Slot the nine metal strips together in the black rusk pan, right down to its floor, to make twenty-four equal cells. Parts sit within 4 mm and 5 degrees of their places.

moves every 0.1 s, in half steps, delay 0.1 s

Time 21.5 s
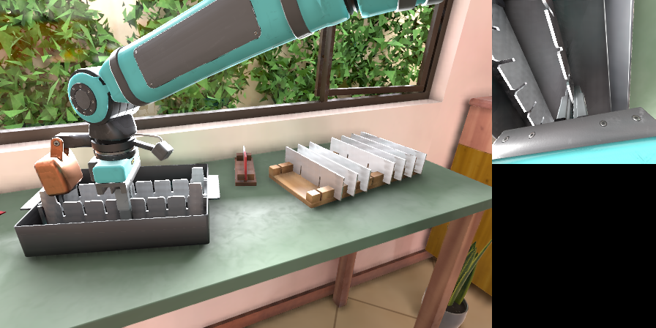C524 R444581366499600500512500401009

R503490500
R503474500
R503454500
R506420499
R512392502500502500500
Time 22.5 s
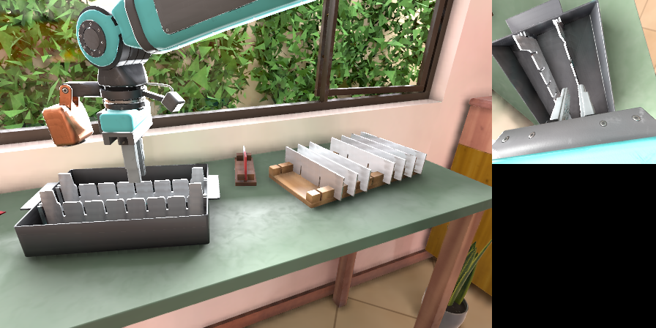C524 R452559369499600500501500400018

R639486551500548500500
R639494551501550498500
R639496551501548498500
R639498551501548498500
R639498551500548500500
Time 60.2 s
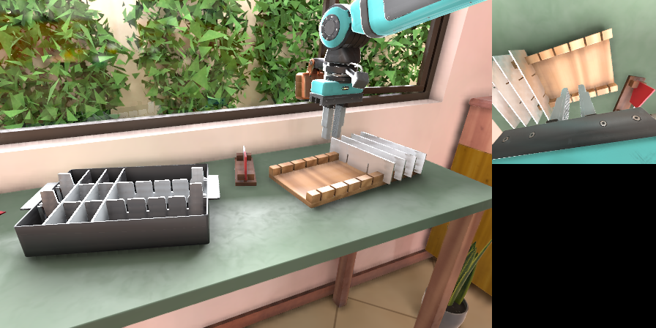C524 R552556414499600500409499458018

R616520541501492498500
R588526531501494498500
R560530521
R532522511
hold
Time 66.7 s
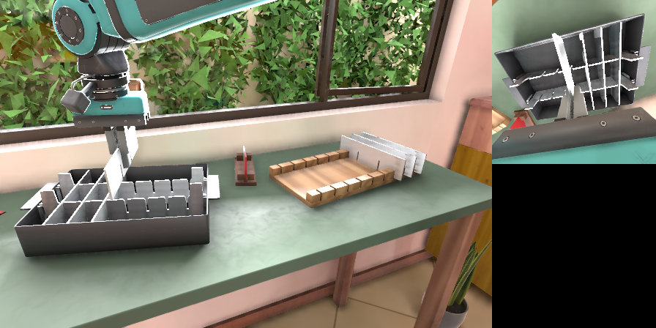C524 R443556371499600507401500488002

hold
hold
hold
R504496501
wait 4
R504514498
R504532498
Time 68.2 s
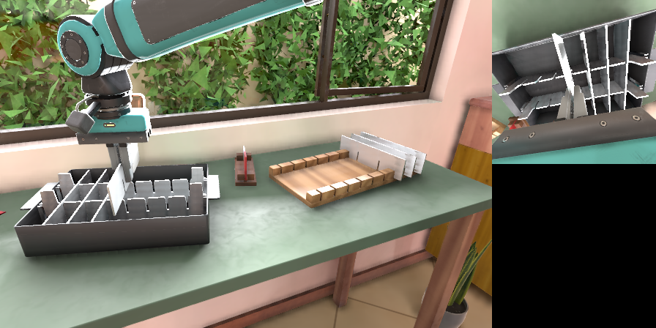C524 R443564371499600507401500488002

R501518498493500499500
R502520501490500500500
R502524501490500500500
R503534503493500499500
R502544501
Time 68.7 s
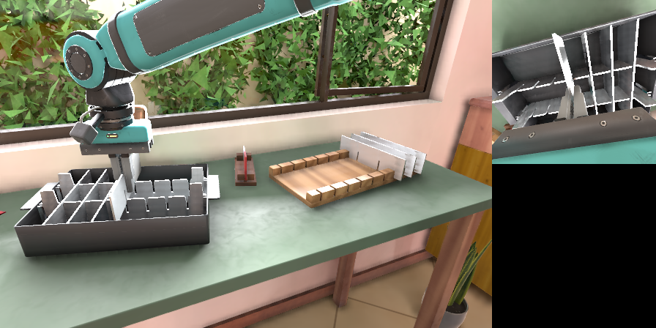C524 R443569371500600502401500488002

R502552501
R503552500
R503540500
R503524500
R503512500
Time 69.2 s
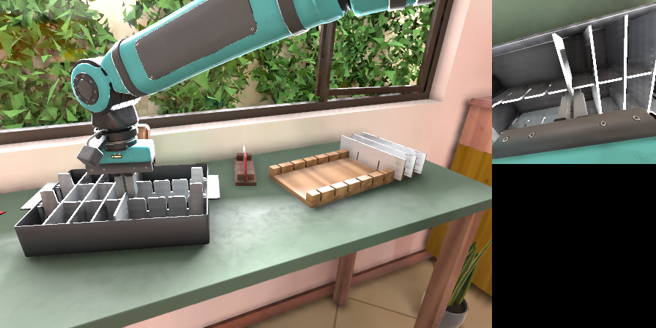C524 R443579371500600500401500488002

hold
hold
hold
R501500498500500500516
R501498498
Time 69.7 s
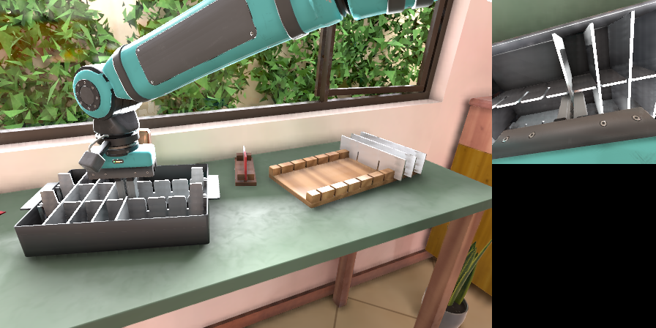C524 R444580371500600500401500488002

R501496498
R503490500
R503474500
R503454500
R506420502
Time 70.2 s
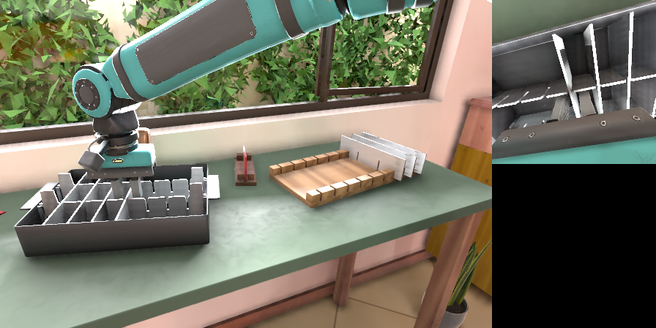C524 R443580371500600501401500488018

R515392504
R544386515500498500500
R577400526500494500500
R605428539500492500500
R624452547500490500500
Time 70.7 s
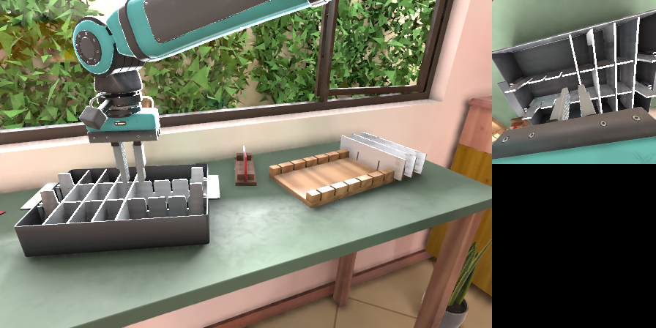C524 R449562373500600501401500487018

R632474551500490500500
R637488553500490500500
R639494551500490500500
R639496551500490500500
R639498551501488498500
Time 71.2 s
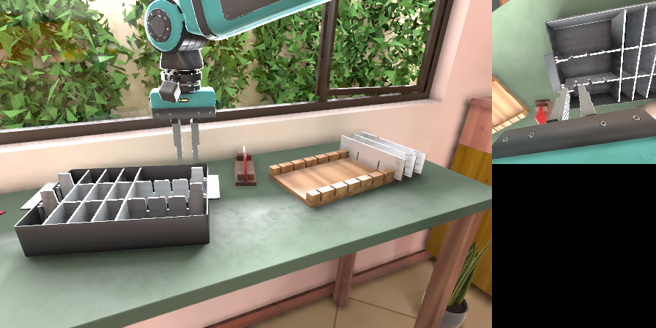C524 R474556383499600500402499480018

R639498551501490498500
R637498553501490498500
R639496554500490500500
R639496554500488500500
R640498553501488498500
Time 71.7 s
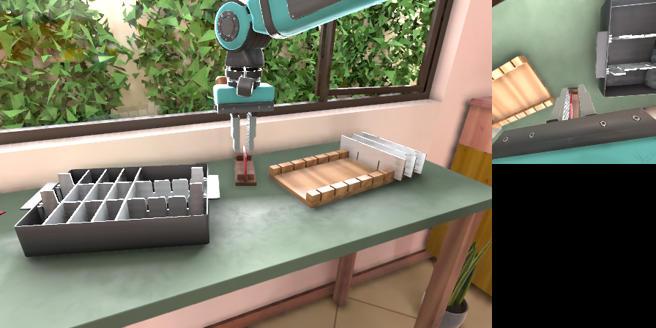C524 R501556394499600500404499473018

R639498551501490498500
R639498551501490498500
R639498551501490498500
R637498553501490498500
R637498553501490498500
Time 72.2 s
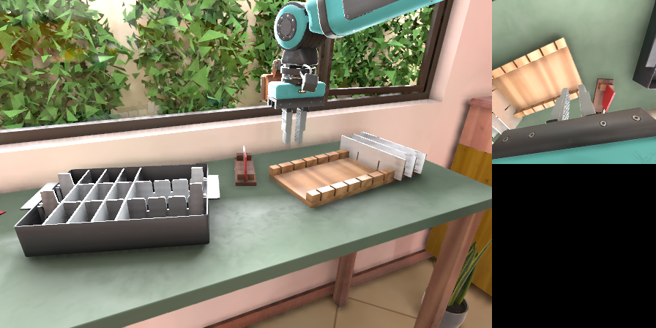C524 R528556405499600500406499466018

R637498553501490498500
R639498551501488498500
R639498551501488498500
R637502553501488498500
R636504552501490498500
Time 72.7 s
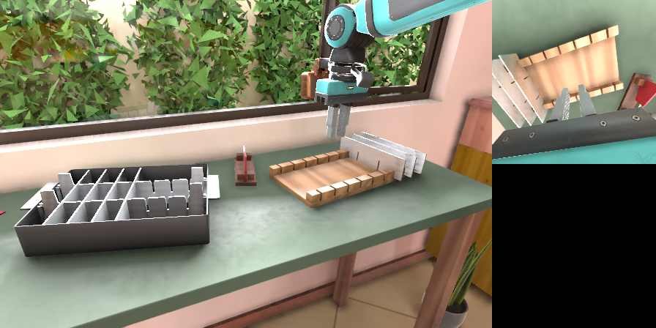C524 R555556416499600500409499459018

R630512550500490497500
R617518544500492497500
R589526534
R559530523500496500500
R531524513
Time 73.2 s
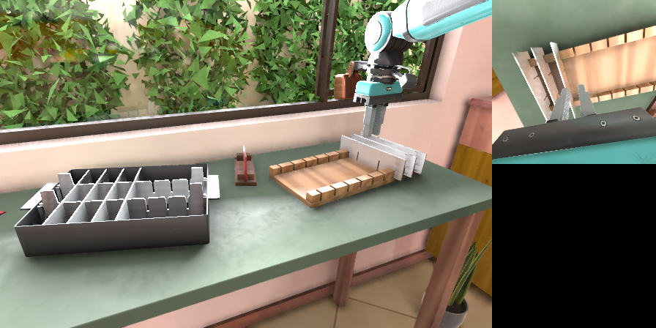C524 R580559426500600500412500453018

hold
R504502501501500498500
R501498498
hold
hold
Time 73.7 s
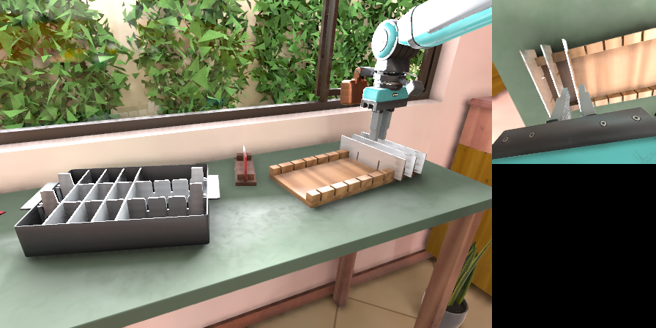C524 R584562428500600500412500452018

hold
hold
R497498497
hold
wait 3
R500526497
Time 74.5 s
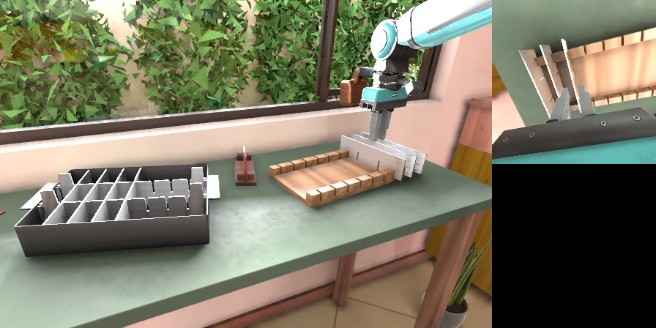C524 R583562428500600500412500453018

R500552497
R500574497
R501578498
R501562498
R501544498
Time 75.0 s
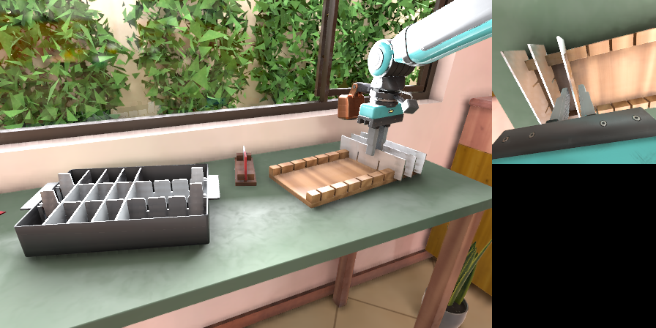C524 R583574428500600500412500453018

R500522497
R500510497
hold
hold
hold
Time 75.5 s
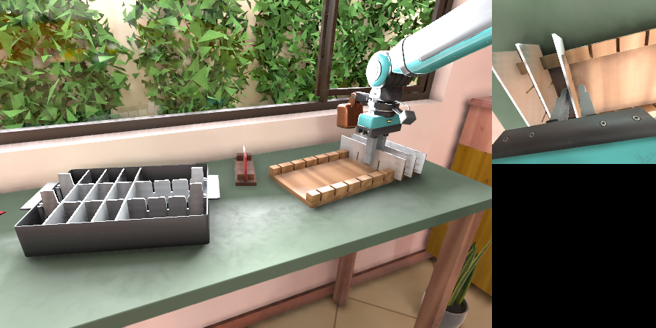C524 R583578428500600500412500453018

hold
R501498498500500500482
hold
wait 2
R500484497
R500464497
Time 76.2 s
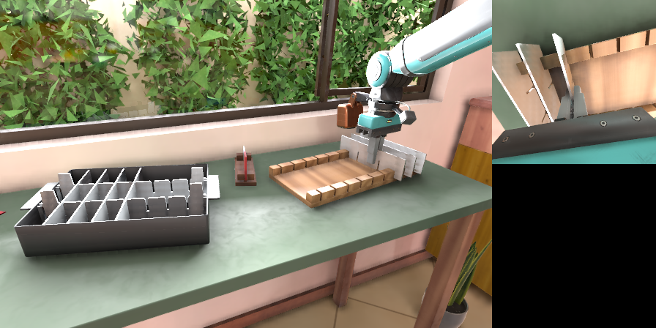C524 R583578428500600500412500453002

R500430497
R500396497
R485378493
R457380480500502500500
R423402468502506501500
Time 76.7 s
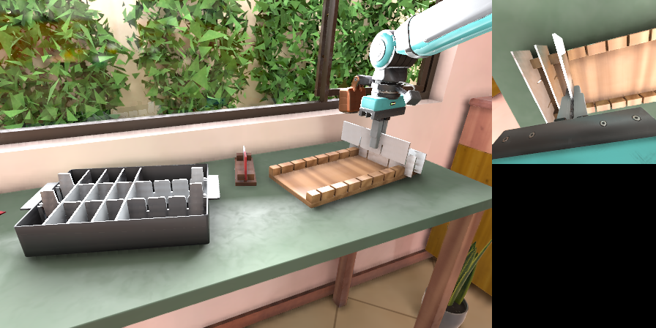C524 R583565427500600500412500453002

R392434455502508501500
R374462446502510501500
R365480441502512501500
R360490440502512501500
R360496440500512503500
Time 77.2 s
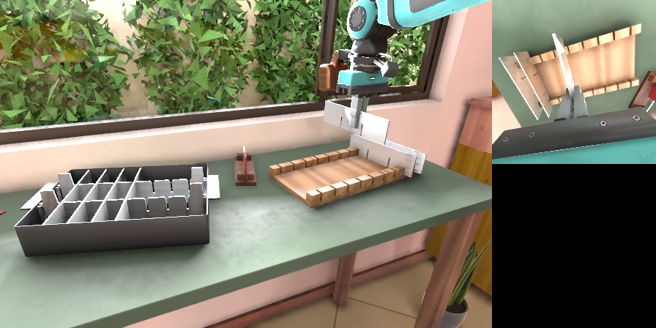C524 R563552419500600501410501457002

R360498440500512503500
R360498440502512504500
R360498440503512503500
R360498440503512503500
R359500442502512501500
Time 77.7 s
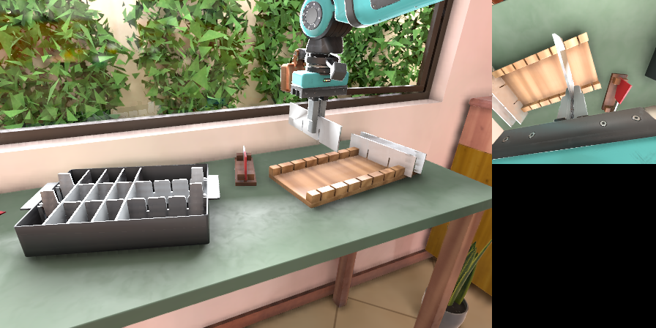C524 R535551407500600503406500465002

R359500442500512503500
R358500440500512503500
R360500440502512501500
R360498440503512503500
R359498442502512501500
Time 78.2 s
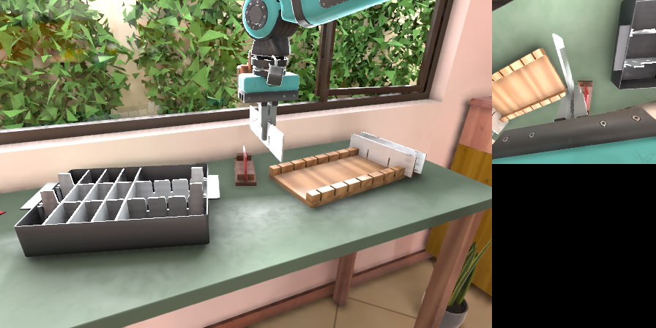C524 R508551395500600504404501473002

R359498442500512503500
R359500442502512501500
R362500441502512501500
R362502441502512501500
R365506444502510501500
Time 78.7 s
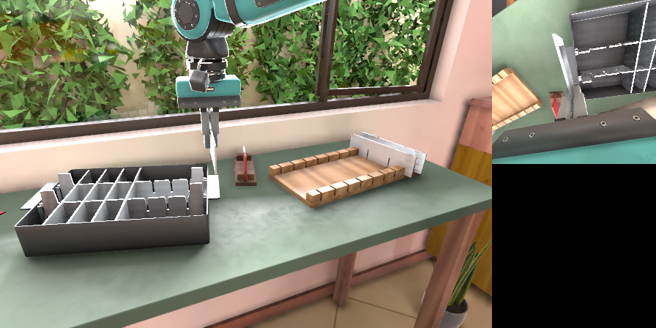C524 R479551384500600506402501481002

R373510447502510501500
R395516455502508501500
R423520465500506503500
R452520479500504503500
R478512489
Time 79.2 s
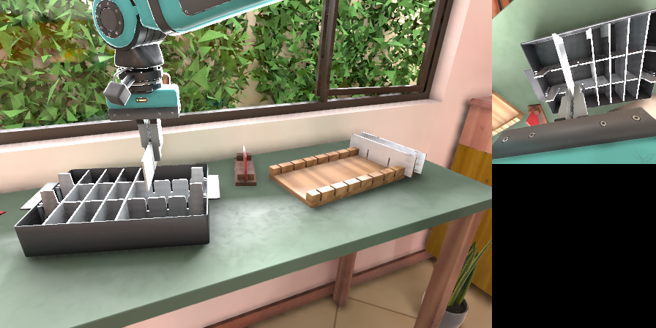C524 R456554373500600507401501487002

hold
R500498497
hold
hold
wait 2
R504496501
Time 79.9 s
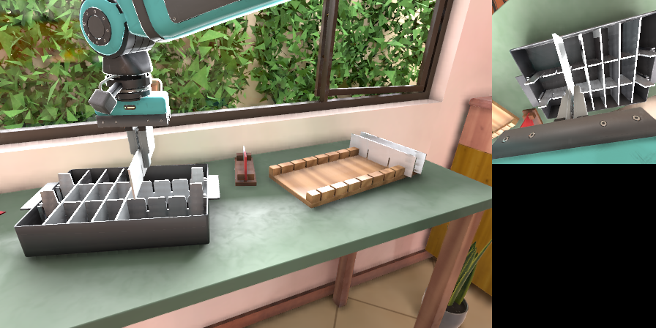C524 R452556372499600507401500488002

hold
hold
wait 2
R504516498
R504534498
R503546497
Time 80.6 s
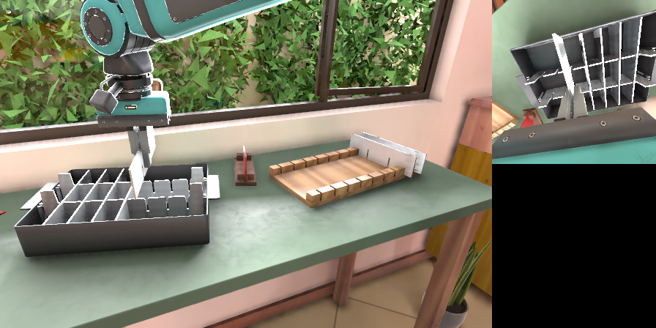C524 R453556372499600507401500488002

R503542497
R502534494
R502528494
R503522497497500500500
R501518498493500499500
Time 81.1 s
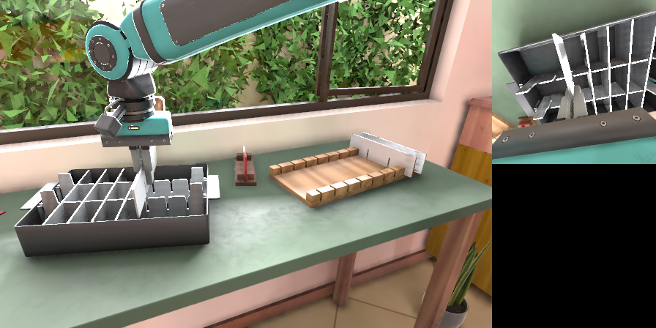C524 R453565372499600507401500488002

R502518501490500500500
R503522503488500498500
R503534503
R503544503
R503552500
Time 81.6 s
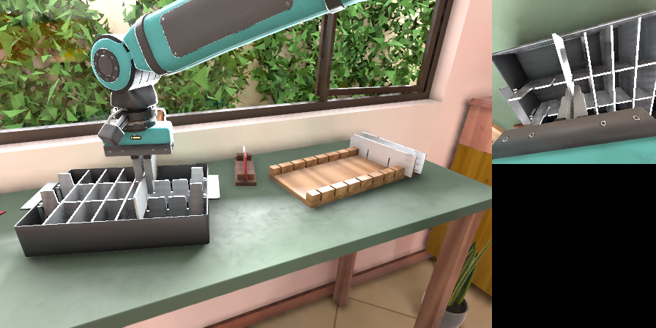C524 R453570372500600501401500488002

R503550500
R503540500
R503526500
R503512500
hold
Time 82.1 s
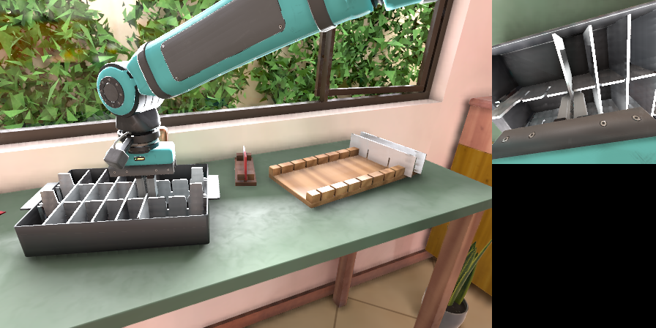C524 R453580372500600500401500488002

hold
R502500501500500500516
R500498500
hold
R501494498
R503478500
R503454500
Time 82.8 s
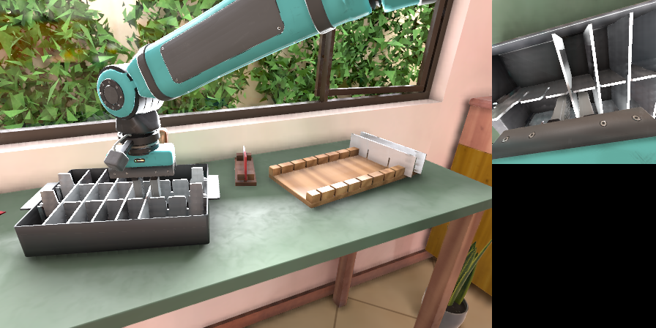C524 R453580372500600500401500488018

R507416501
R515392504
R543388517500496500500
R576400531500494500500
R605428542500492500500
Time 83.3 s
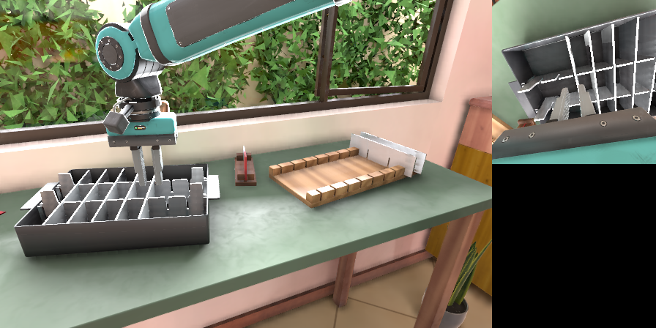C524 R456564373500600500401500487018

R623452549500490500500
R633476552500490500500
R638488556500490500500
R638494556500490500500
R638496556500488500500
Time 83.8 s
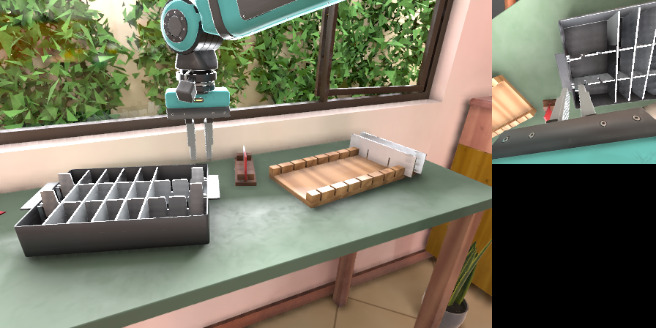C524 R480556384500600500402500481018

R638498556501488498500
R638498556501490498500
R639498557501490498500
R639498557500490500500
R638496556502490501500
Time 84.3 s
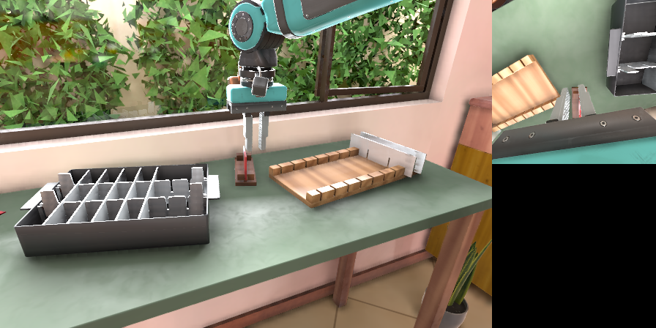C524 R507556396500600500404500474018

R638498556503490500500
R638498556501490498500
R638498556501488498500
R638498556501488498500
R638498556501490498500
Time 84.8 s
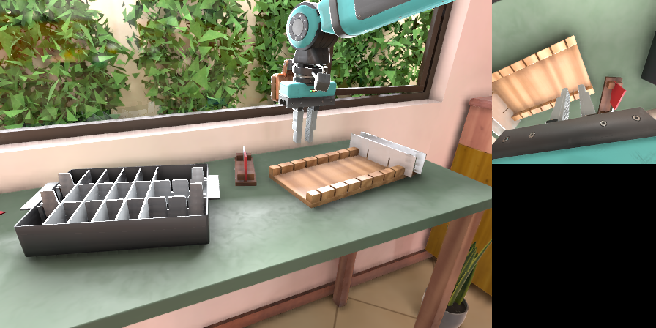C524 R534556407499600500406499467018

R638496556501490498500
R638498556501490498500
R638498556501490498500
R637500557501490498500
R637502557501488498500
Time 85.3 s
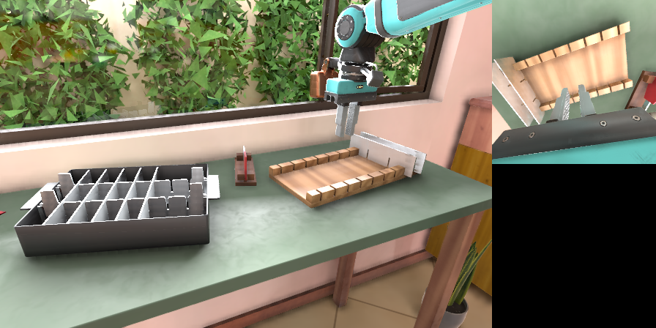C524 R562556419499600500408499460018

R637506557501488498500
R629512554501490498500
R616518548500492497500
R589526537500494497500
R559530525
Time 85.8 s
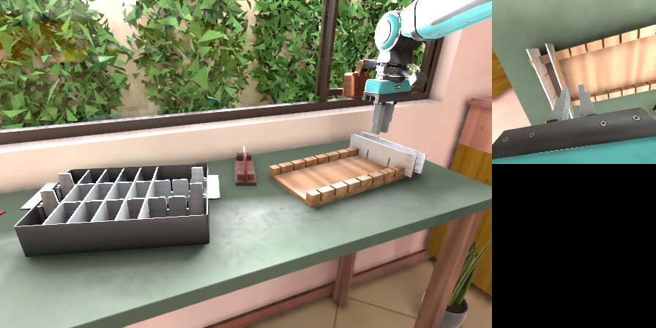C524 R587559430499600500411499454018

R531522513501498498500
R515512504
hold
hold
hold
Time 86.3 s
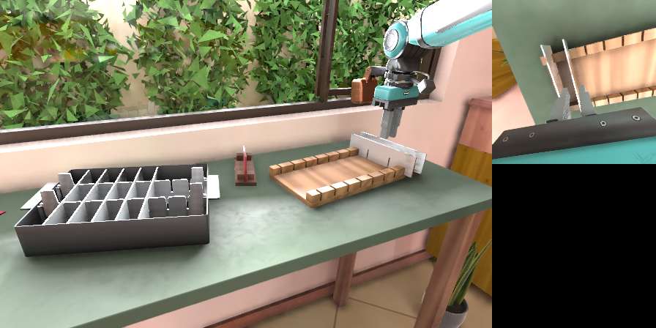C524 R593562432500600500412500453018

hold
hold
R497498497
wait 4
R500524497
R500552497
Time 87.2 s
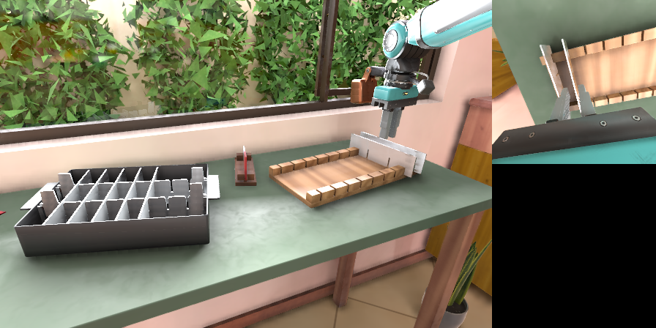C524 R592563432500600500412500453018

R500574497
R500578497
R500562497
R500544497
hold
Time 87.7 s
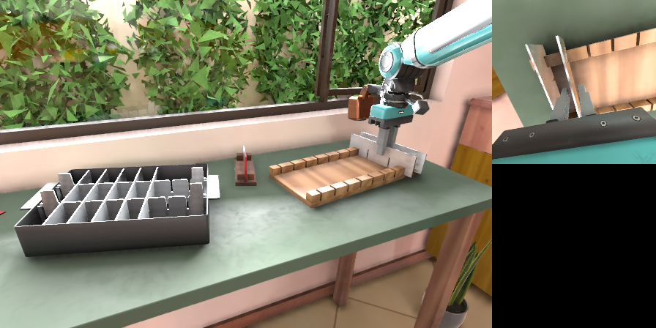C524 R592575432500600500412500453018

hold
hold
hold
R500498500500500500482
hold
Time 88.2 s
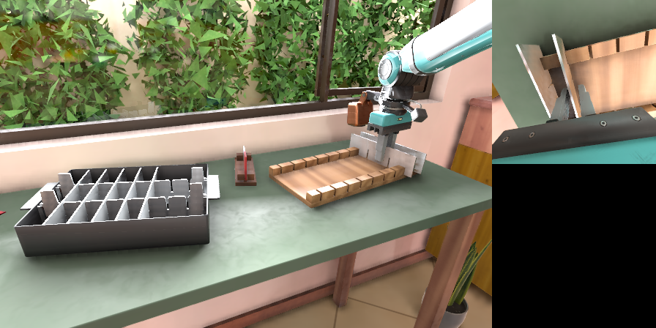C524 R592578432500600500412500453018

hold
R500498497
R500494497
R500476497
R500448497
R500410497
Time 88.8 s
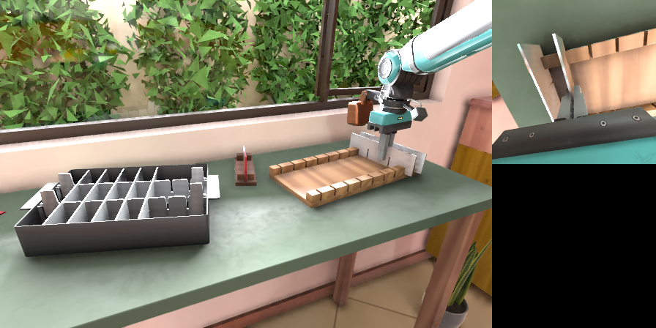C524 R592577432500600500412500453002

R495382496
R471376484500502500500
R440388472502504501500
R406420457502506501500
R382448448502510501500
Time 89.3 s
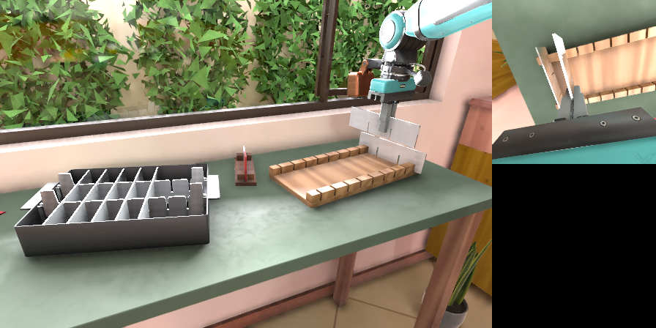C524 R587556430500600500411500454002

R370474440502510501500
R363486437502512501500
R361494436502512501500
R360496434500512503500
R360498437502512504500
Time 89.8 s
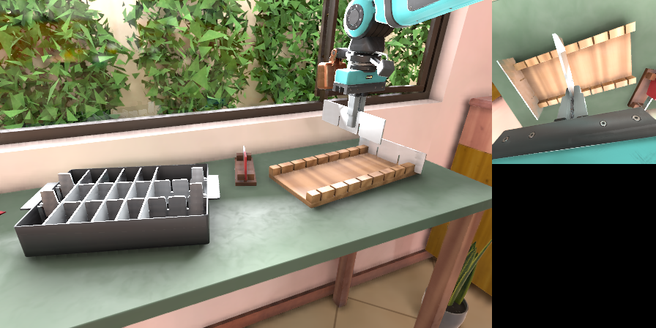C524 R561551418500600502408501461002

R360498437502512504500
R360498437503512503500
R359500436502512501500
R359500436502512501500
R361500436502512501500
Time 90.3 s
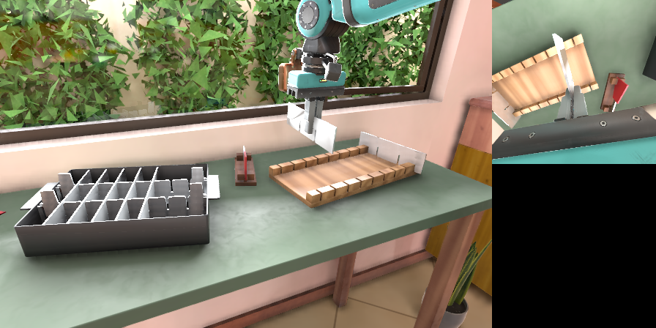C524 R533551406500600503405501468002

R361500436500512503500
R360498437502512504500
R360500437500512503500
R360500437502512501500
R360498437502512501500
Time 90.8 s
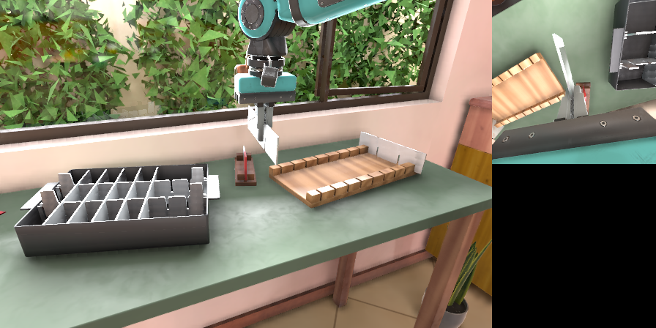C524 R506551393499600505403500476002

R360498437502512501500
R360500437502512501500
R362504439502512501500
R369510442502510501500
R381514447502510501500
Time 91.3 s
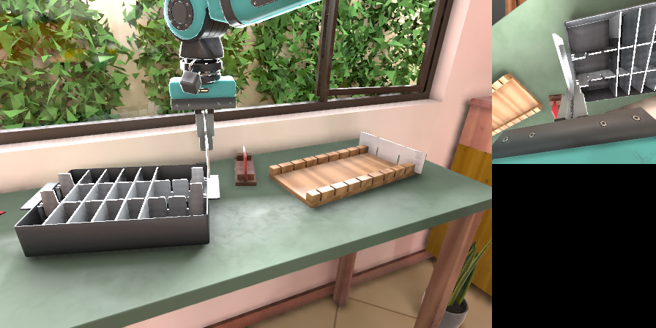C524 R478551380500600506401501484002

R409520457
R436524468500504503500
R466518482
hold
hold
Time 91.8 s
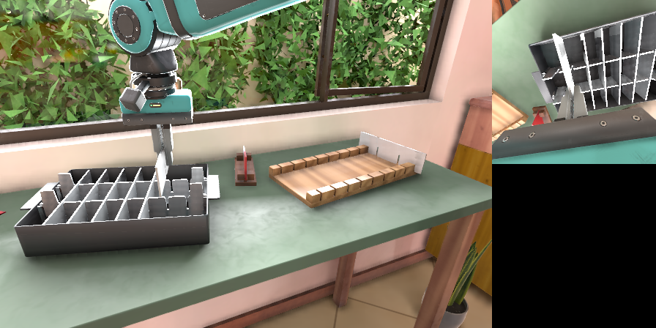C524 R462556373499600507401500488002

hold
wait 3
R504496501
hold
hold
hold
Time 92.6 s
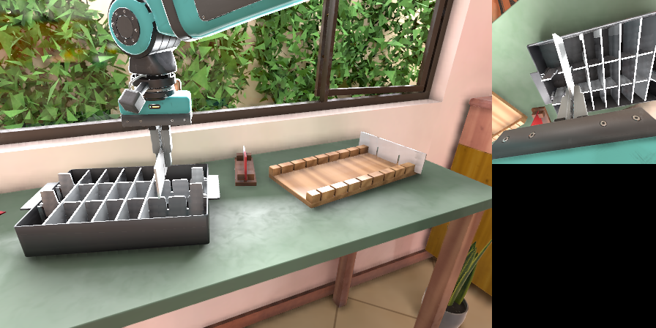C524 R462556373499600507401500488002

hold
R503516500
R503534500
R503546500
R501542498
R504534495
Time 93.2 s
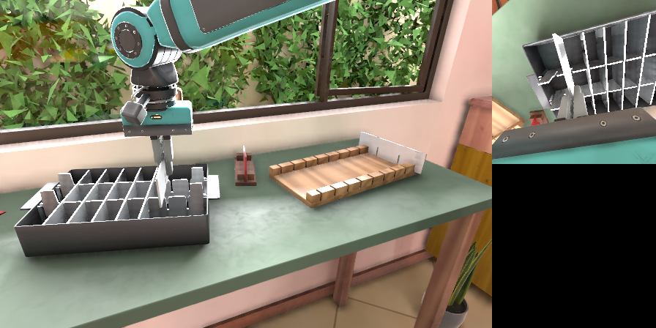C524 R462561373499600507401500488002

R502528494
R504520495497500500500
R503518497493500499500
R503518500490500500500
R503524503488500498500
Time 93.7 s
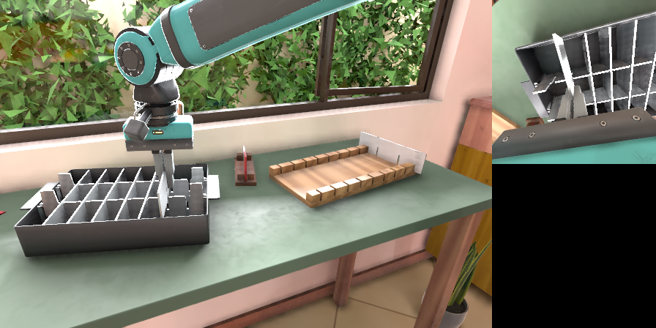C524 R462567372499600504401500488002

R503534503
R503546503
R502552501
R502550501
R503540500
